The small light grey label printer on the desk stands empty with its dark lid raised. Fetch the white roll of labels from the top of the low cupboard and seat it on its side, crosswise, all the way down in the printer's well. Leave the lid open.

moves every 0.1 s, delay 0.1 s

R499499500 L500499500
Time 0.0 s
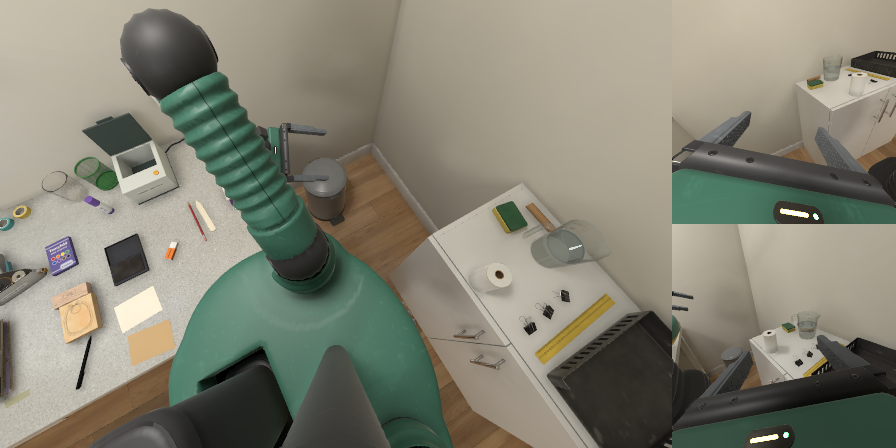C569 R621646195512526596599486492110e571567154 L494652359591537520504539408110e453556322

L508501499499501500500
L520504498498503501500
L533507497497504502500
L543509496496505503500
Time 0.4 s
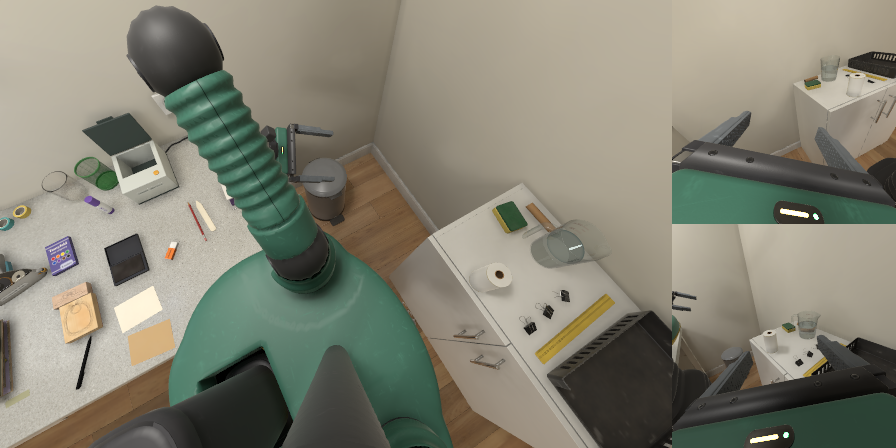C569 R621646195512526596599486492110e571567154 L500654358591538517502537407110e455556323

L549509494496506503500
L550508492496506503500
L550508489495506504500
L549507486495506504500
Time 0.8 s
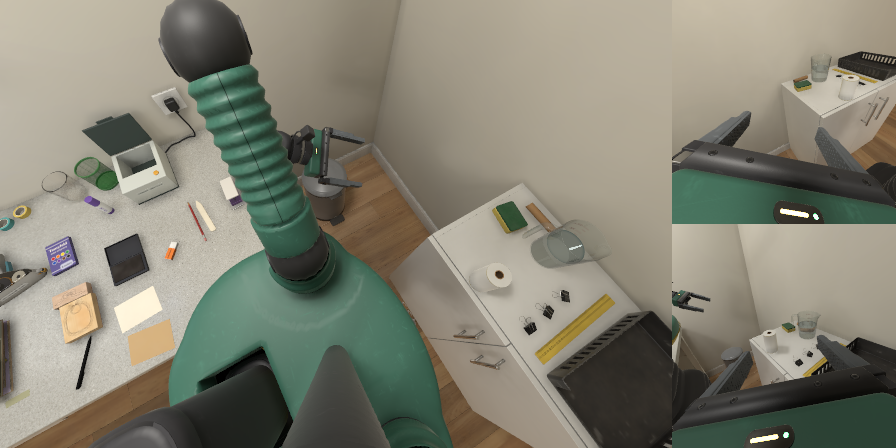C569 R621646195512527596599486492110e571567153 L520658356590543506492531405110e463555327

L549507483496506503500
L548507481496506503500
L546507478496506503500
L544507475496506503500
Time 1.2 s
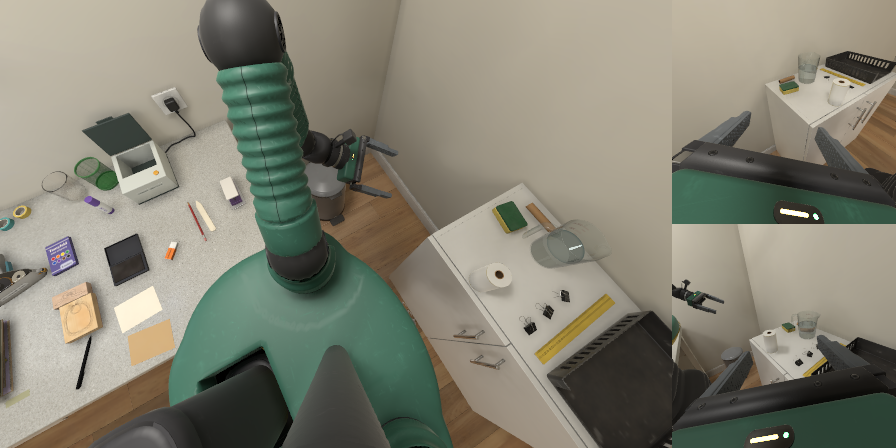C569 R621646195512527596599486492110e571567153 L542662348588547494481523405110e473555330

L543507472496505503500
L542508469496505503500
L540508467496505503500
L538508466496505502500
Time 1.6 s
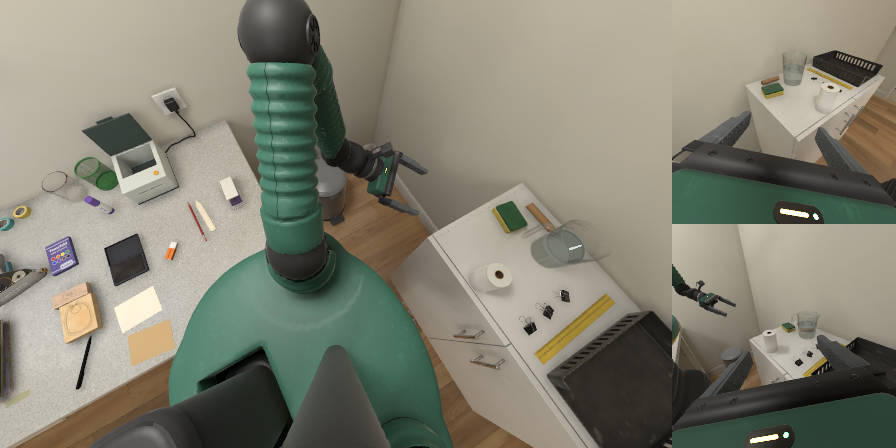C569 R621646195512527596599486492110e571567154 L563666334584551483471515405110e485557334

R499498500 L537509465497505502500
L536510464497505502500e524512509
L534510462497505502500e526513508
L533511462497505502500e530514507
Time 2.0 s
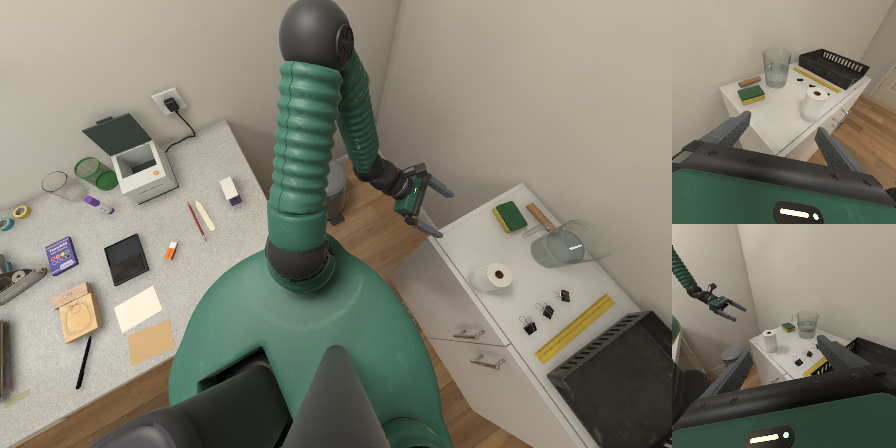C569 R621646195512527596599486492110e570566154 L577670320582552475465510407110e493560337

L532512461497505502500
L532512461497504502500
L529512464497504502500
L526511468497503502500
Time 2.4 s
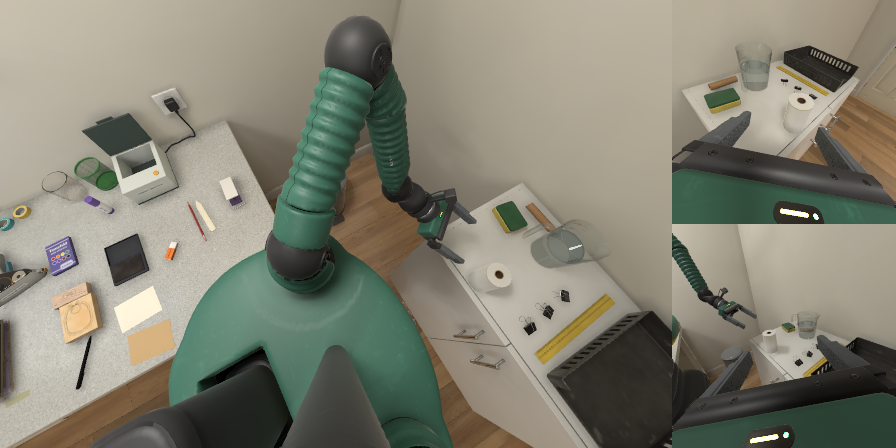C569 R621646195512527596599486492110e570567154 L591676303578553466458504409110e507567339

L522509473498503502500
L517507477498502501500
L511504485499501500500
hold
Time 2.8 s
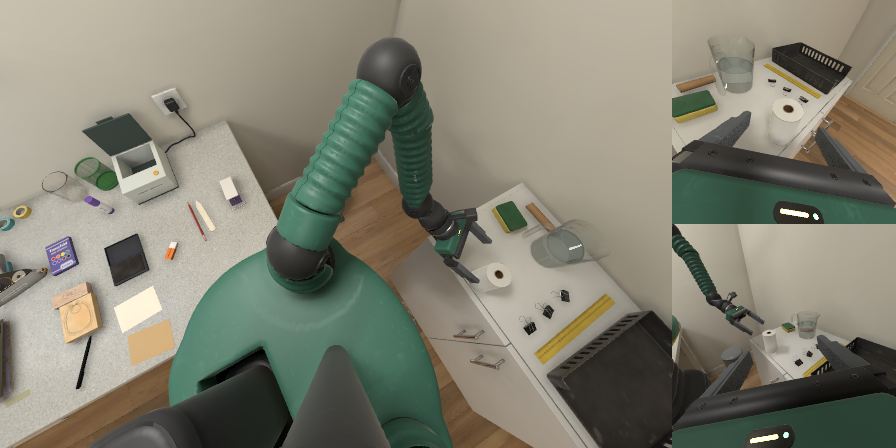C569 R621646195512526596599486492110e570567154 L600681292575554461454500411110e519573338

L499499500500500500500
L498498501
hold
L504505499
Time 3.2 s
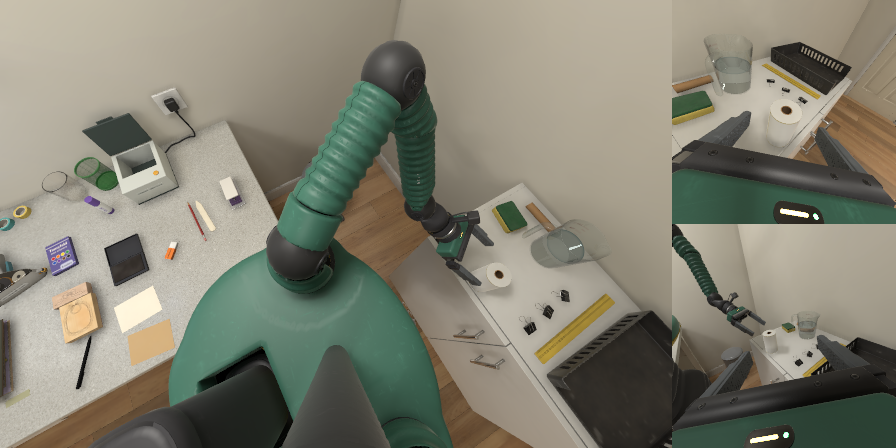C569 R621646195512526596599486492110e570567154 L600681291575554461454500411110e520574337

L510515494
L516523490
L520528488
L520528489
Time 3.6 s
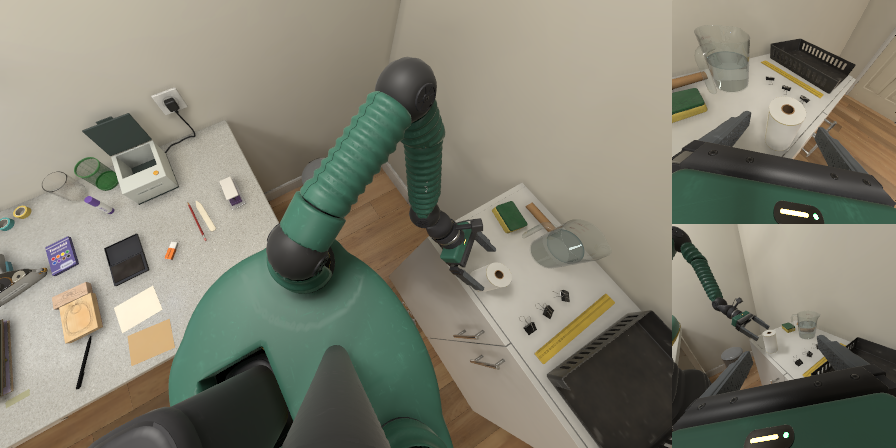C569 R621646195512527596599486492110e570567154 L606689288575554461454500411110e527580337

L518525490
L514520492
L510515494e511518498
L505509496
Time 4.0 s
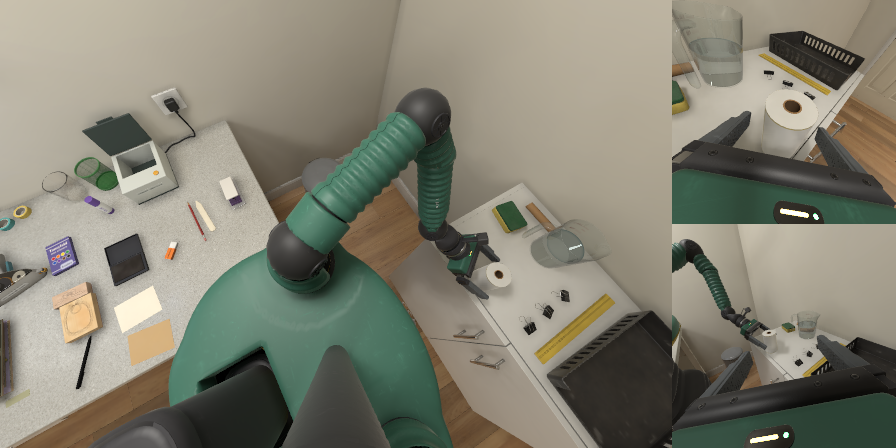C569 R621646195512526596599486492110e570567154 L614700284575554461454500411110e537594335

L501503499
hold
L499498501500501500460
L499498500500501500460
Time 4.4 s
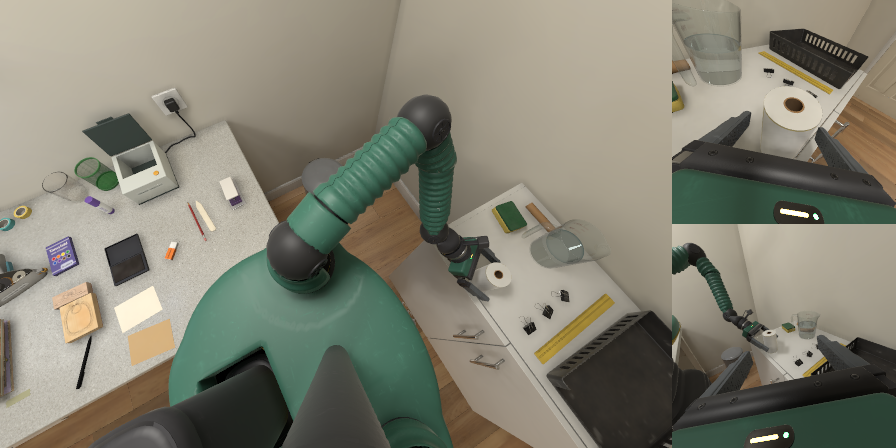C569 R621646195512526596599486492110e570567154 L615701283575554461454500411110e538595335

L499498500500500500460
hold
hold
L498498500500500500460
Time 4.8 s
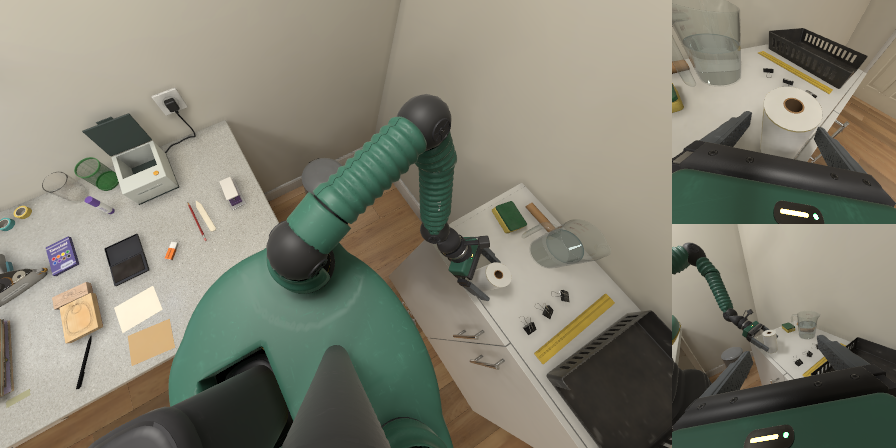C569 R621646195512526596599486492110e570567154 L615701283574554461453500412100e537595335

L498498501500500500460
L499499501500500500460
L499499501500500500460
L499499500500500500490
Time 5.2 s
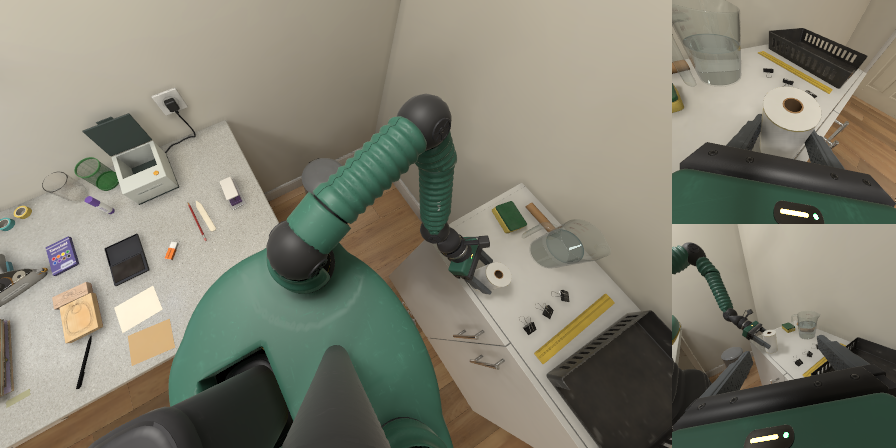C569 R621646195512526596599486492110e570567154 L615701283574554461453500412067e537595335

L499499500500500500490
L499491500500500500490
L499478500
L498466501
L494459502
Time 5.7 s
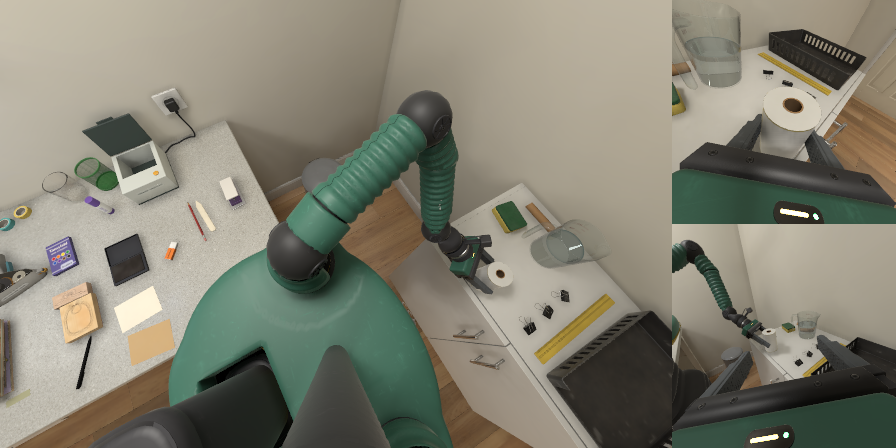C569 R621646195512526596599486492110e570567154 L614698283574554461453500411067e536591334

L492460504
L491466504
L492477503
L496489502
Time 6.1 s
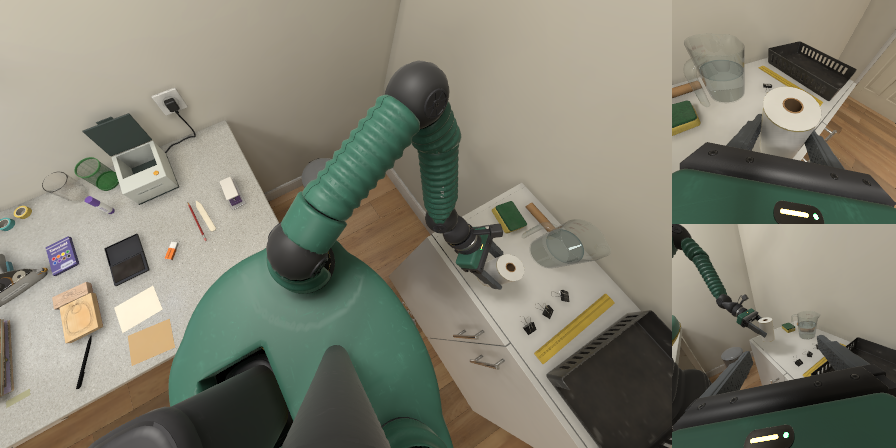C569 R621646195512526596599486492110e570567154 L612682285574555461454500411067e529577333

hold
hold
hold
hold
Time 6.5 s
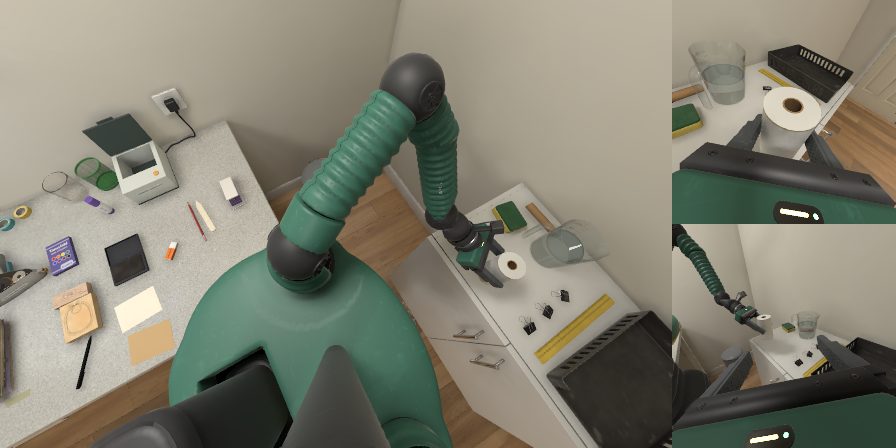C569 R621646195512526596599486492110e570567154 L611680285574554461453500412067e527575333

L498497500
L497496500
hold
L498497501
hold
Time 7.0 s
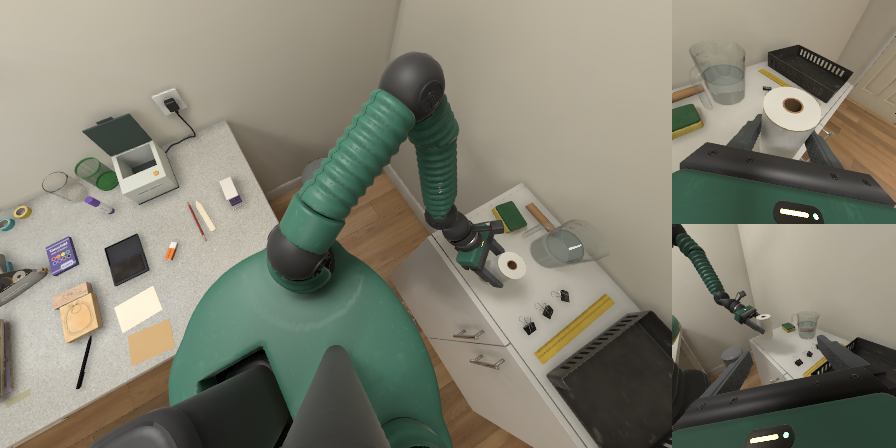C569 R621646195512526596599486492110e570567154 L611680285574554461453500412067e527575332

hold
B500499500
B500490500
B500477500
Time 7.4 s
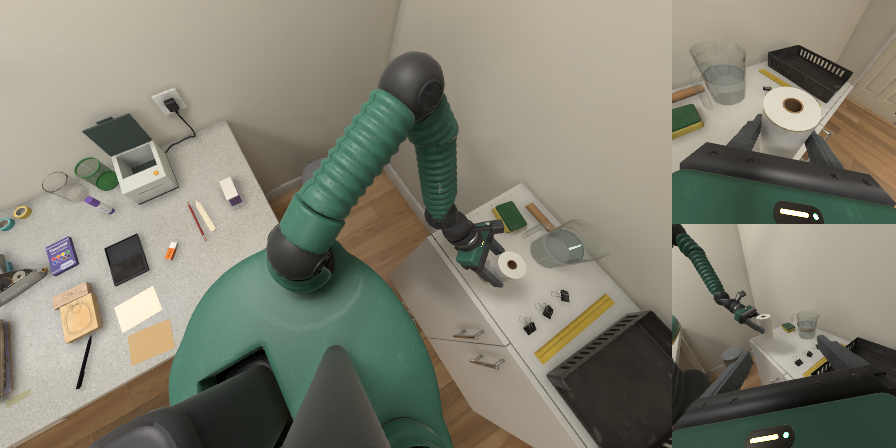C569 R621646195512526596599486492110e570567153 L611680285574554461453500412067e527575332

B500467500
B500467500
B500478499
B498492499
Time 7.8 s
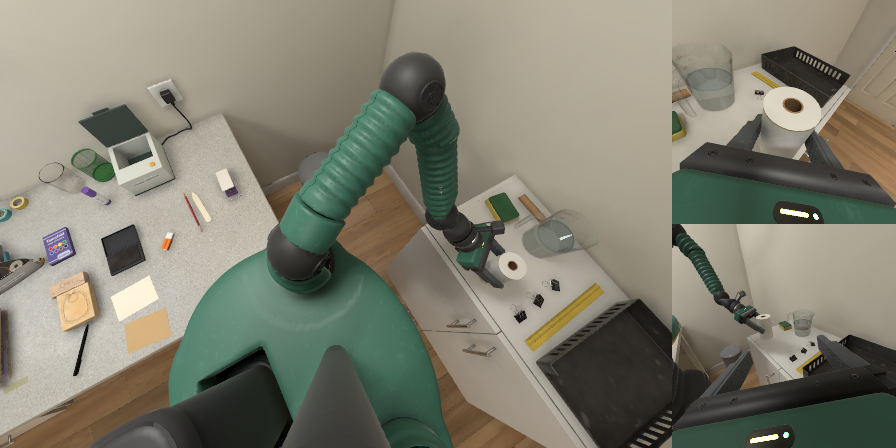C569 R621646194512527596599486492110e571567152 L612680284574554461453500412067e528575331

B491500500
B481501501
B470500501
B460498500
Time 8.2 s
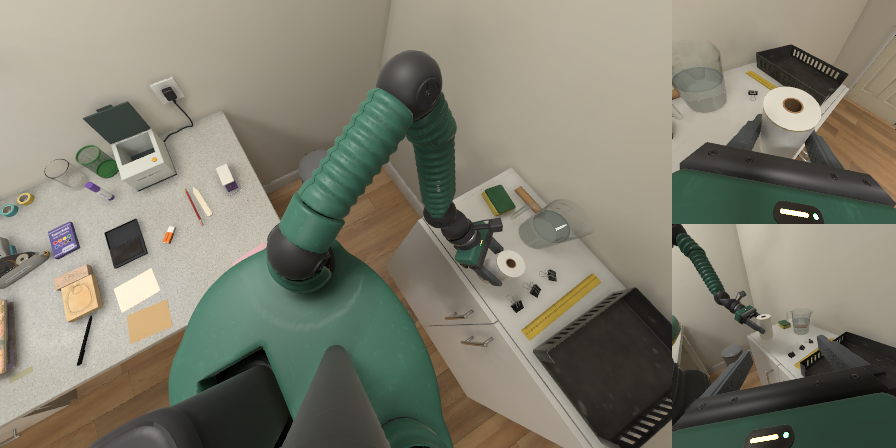C569 R619647196511527596599486492110e567566154 L609680286574554461453499412067e523575333

B452496500
B445495500
B440495500
B437496500
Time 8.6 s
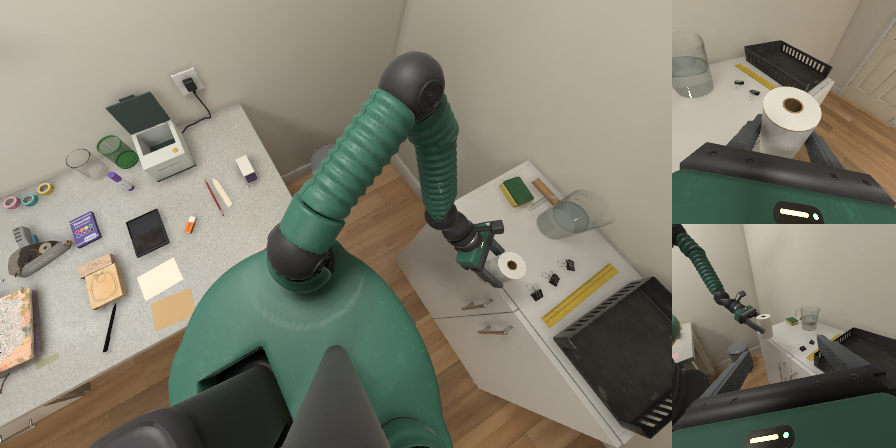C569 R620647195512526596599486492110e566567152 L611680285574554461453500412067e523575330

B435497501
B435497501
B438497500
B443497500
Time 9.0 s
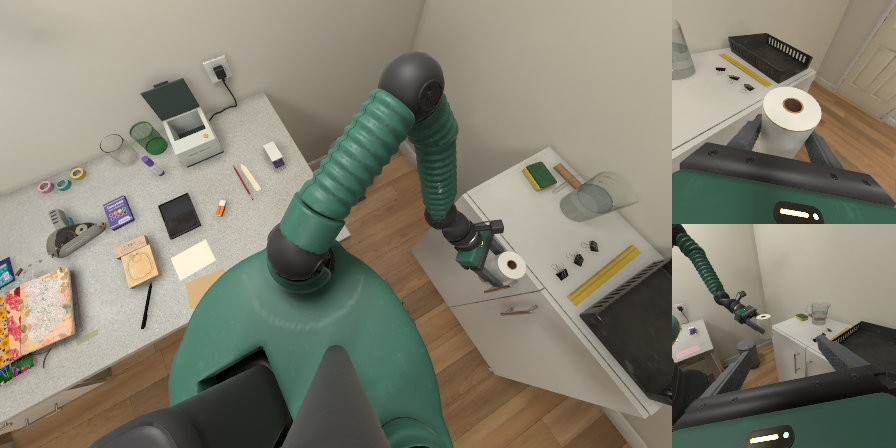C569 R621646195512526596599486492110e570567154 L611680285574554461453500412067e527575333

B448497500
B455497500
B464497500
B474498500
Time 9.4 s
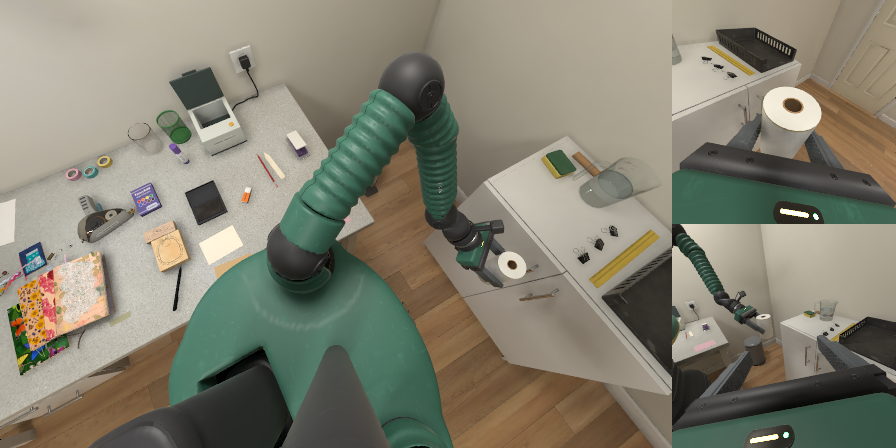C569 R621646195512526596599486492110e571567154 L611679285574554461453500412067e527575333

B485499500
B494501500
B493507501
B485517501
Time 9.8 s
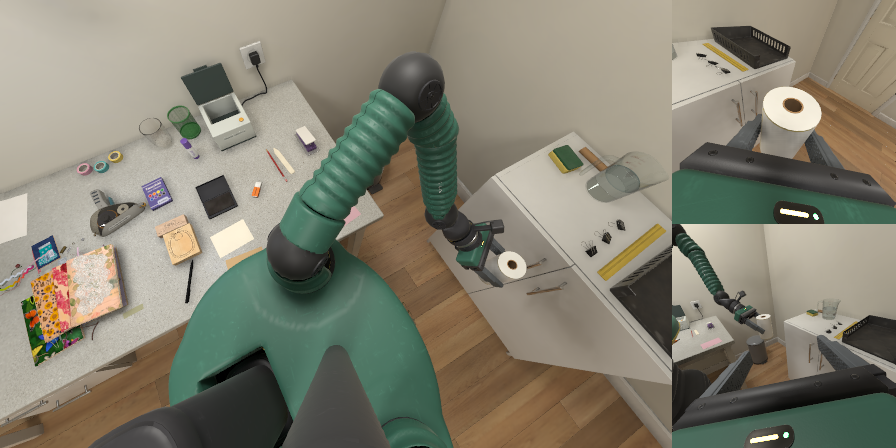C569 R621647195512526596599486492110e569567155 L611680286574554461453500412067e525575334

B476526501
B468534501
B463540501
B460542501
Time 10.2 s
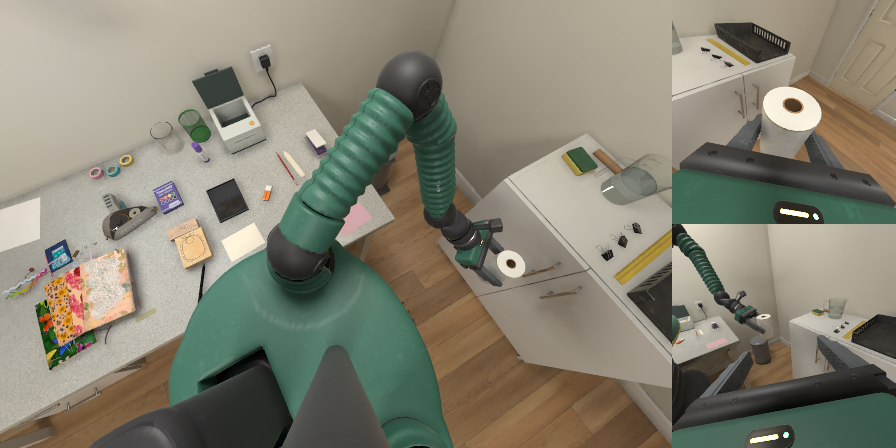C569 R619647197511526596599486492110e567566156 L609680287574555461453500412067e524575335

B460541501
B463538501
B468533501
B476525501
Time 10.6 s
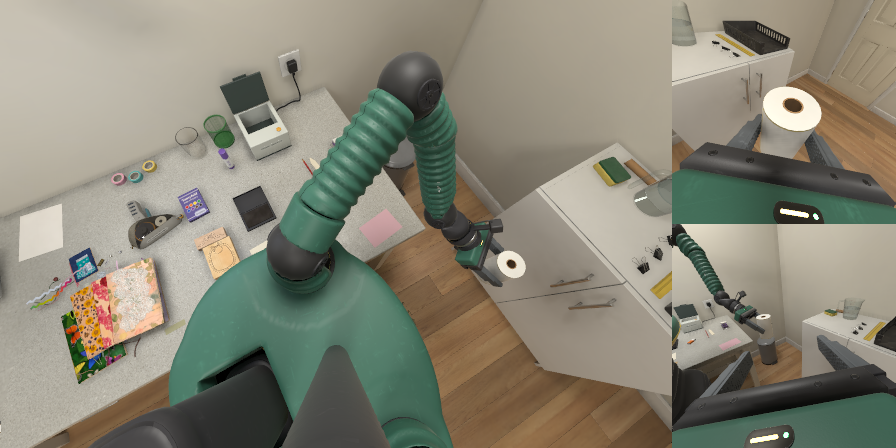C569 R621646195512527596599486492110e569567153 L611679285575554461453500412067e526575332

B485516500
hold
hold
hold
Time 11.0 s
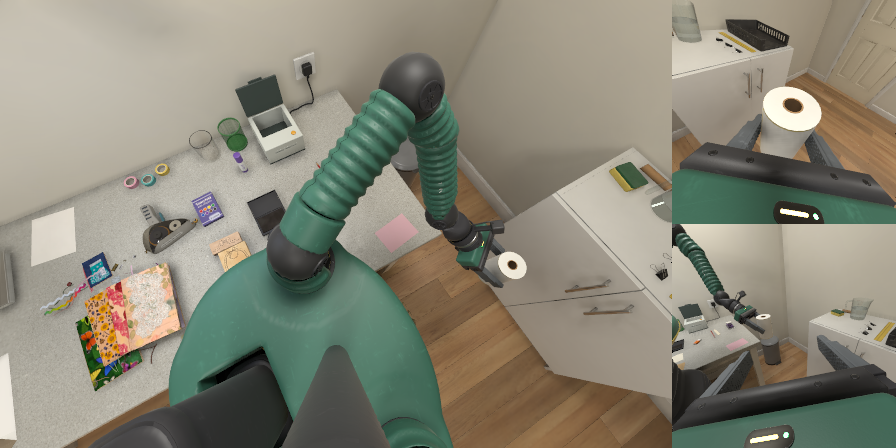C570 R622646194512527596599486492110e573567152 L612679284575554461453500412067e529575330

hold
hold
hold
hold
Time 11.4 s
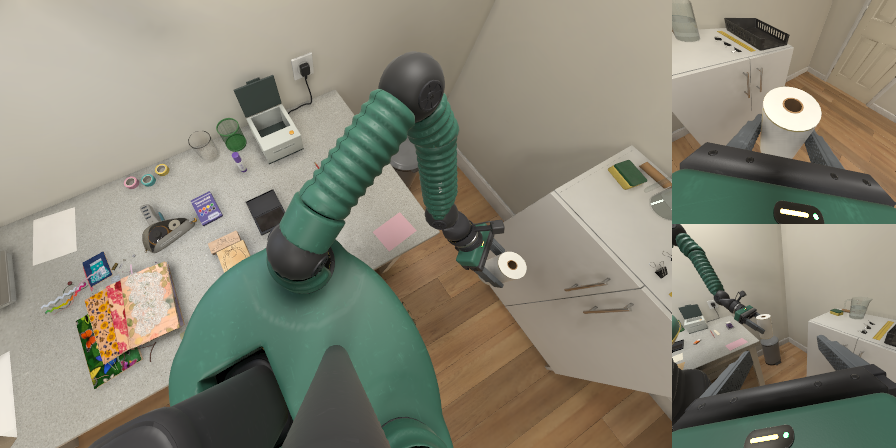C569 R621647195512526596599486492110e570567154 L611680285574554461453500412067e526575333

hold
hold
hold
L496497502
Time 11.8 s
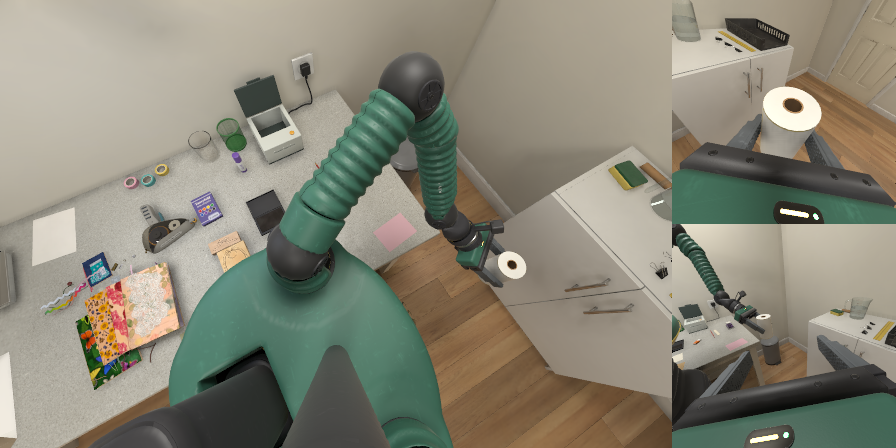C569 R621646195512526596599486492110e570567154 L611680285574554461453500412067e526575332

L487496510504503500500
L477496520508507500500
L467494530510510500500
L461493536512512500500
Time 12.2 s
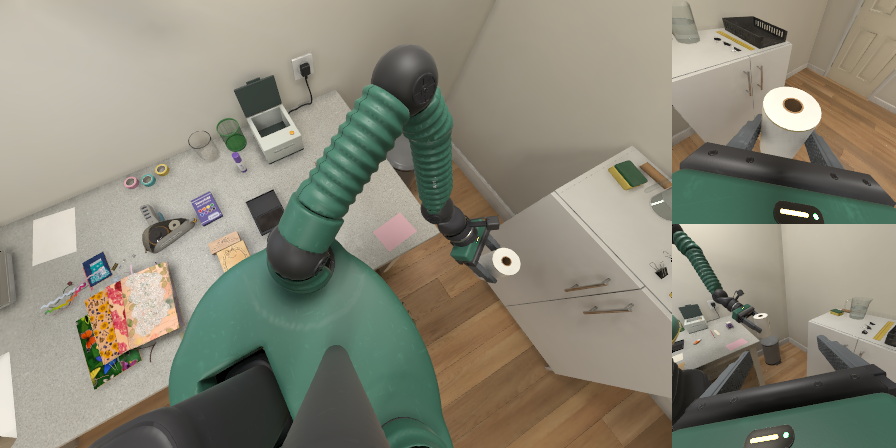C569 R621646195512526596599486492110e570567154 L606679289572557461449505414067e522572334

L458493538514513500500
L457494539514513501500
L458494539514513501500
L458494540514513501500
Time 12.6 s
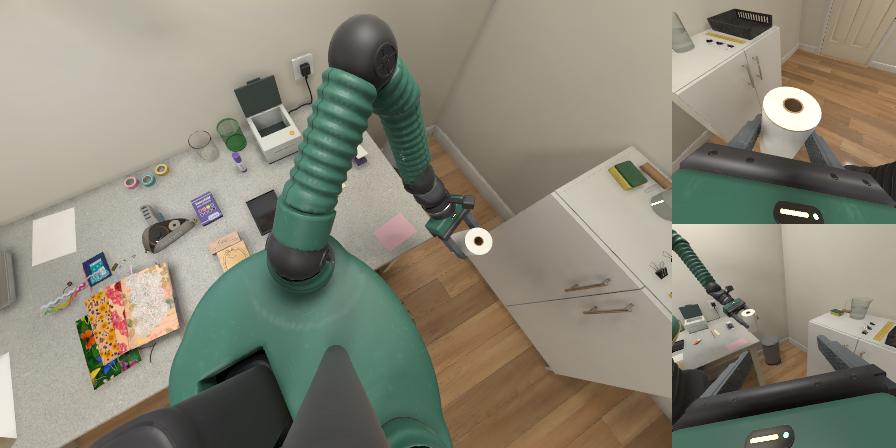C569 R621646195512526596599486492110e570567153 L588676307564566460433522429067e504562335

L457494540515513501500
L457494540515513501500
L457494540514513501500
L457494541514513501500
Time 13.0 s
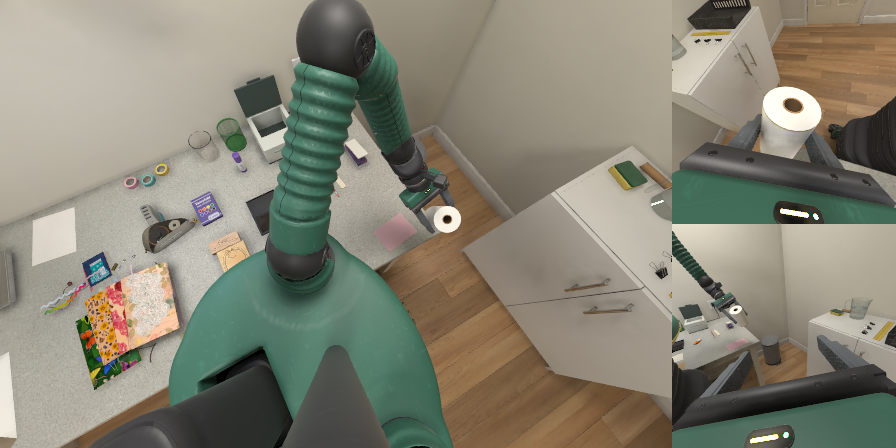C569 R621646195512526596599486492110e570567153 L572675322557574464423534447067e499556330

L458494541514513501500
L458493541514513501500
L457493541515513501500
L457493540515513501500
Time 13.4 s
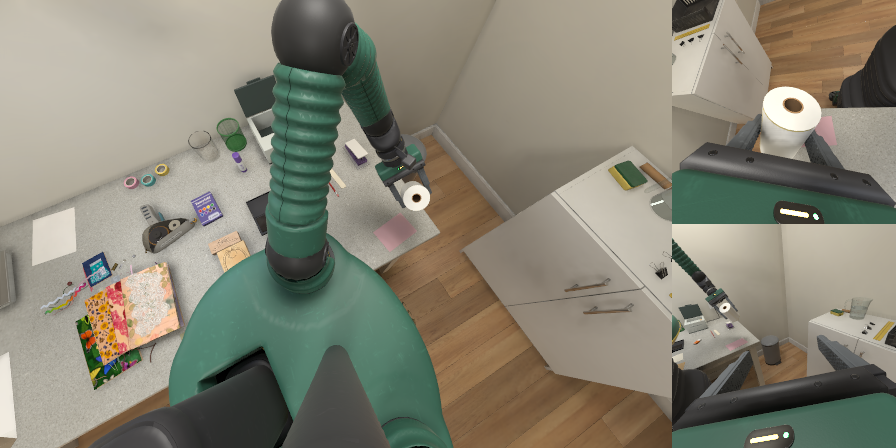C569 R621646195512526596599486492110e570567153 L555672339550581470414542470067e493552326

L456495539514512501500
L455497539514512501500
L453500537514512501500
L452502535514512501500
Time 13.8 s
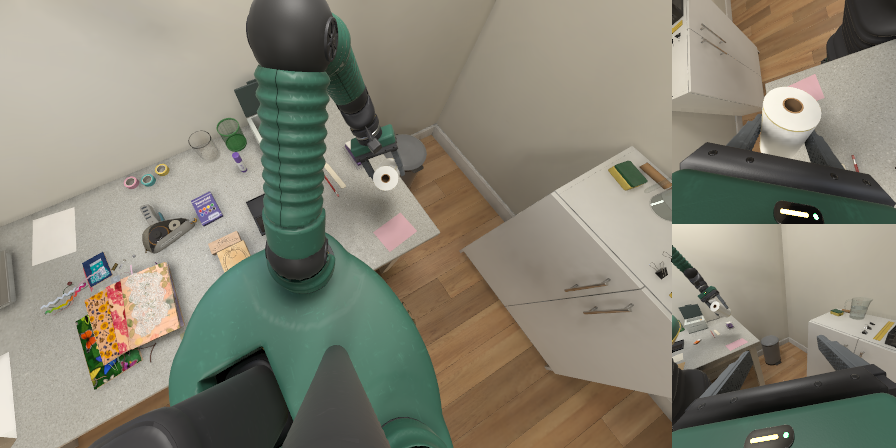C569 R621646195512526596599486492110e570567153 L534671357544588480410544499067e486551325

L451503533513512501500
L451504532513511501500
L451505532513511500500
L451504532513511500500
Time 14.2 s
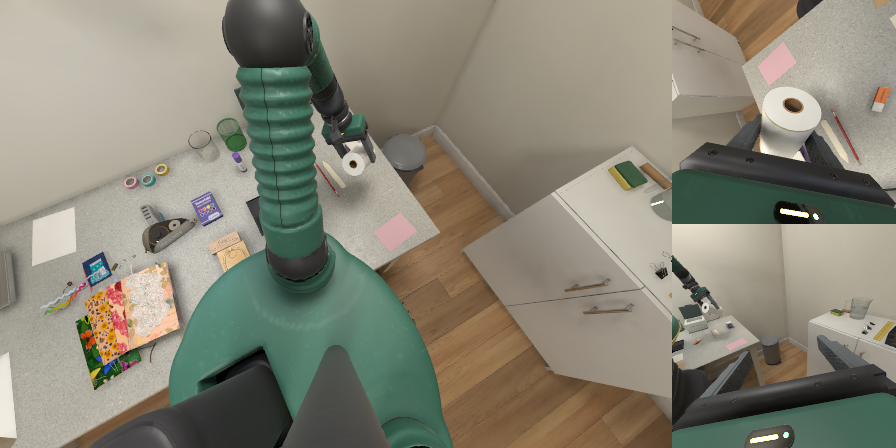C569 R621646195512526596599486492110e571567153 L517673370541591489411542520067e480552327

L451504532513511501500
L452504532514511501500
L452504531513511501500
L452503531513511501500
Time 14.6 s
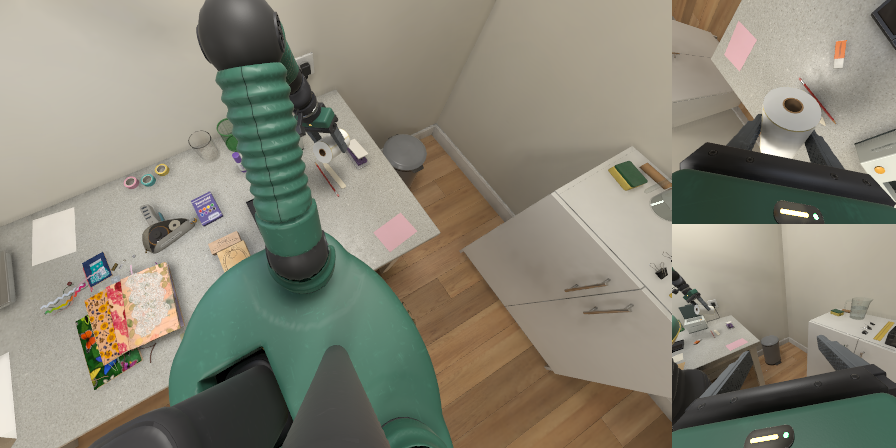C569 R621646195512527596599486492110e571567153 L494676385539592501418535545067e469557331

L452503531514511501500
L452503531514511501500
L452503531513511501500
L453503531513511500500
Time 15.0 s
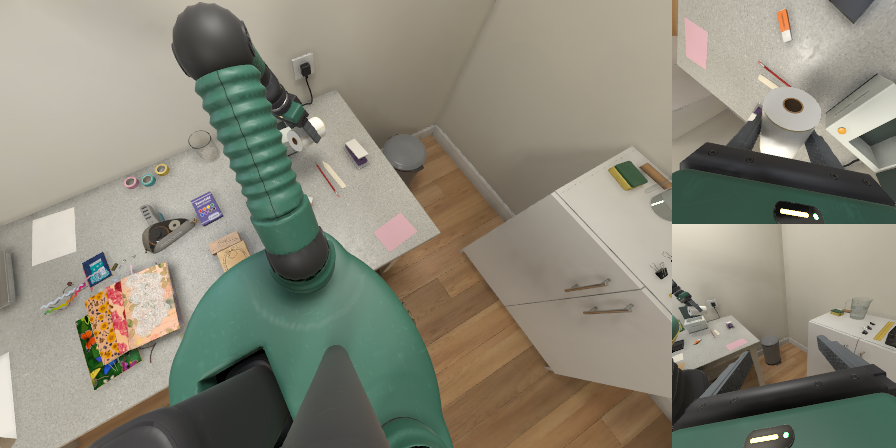C569 R621646195512527596599486492110e571567153 L476678397539591510426525562067e460562334

L453504532514510500500
L454505533514510501500
L459508534513510501500
L464512536512510501500
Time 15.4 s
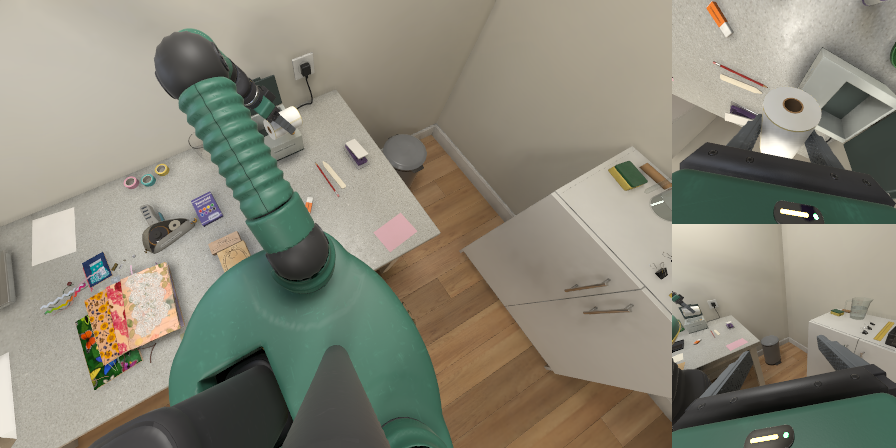C569 R621646195512526596599486492110e571567153 L456680411541589520437512577067e448573337

L471515535511508500500
L479515532510506500500
L486513526508505500500
L490510520506504501500
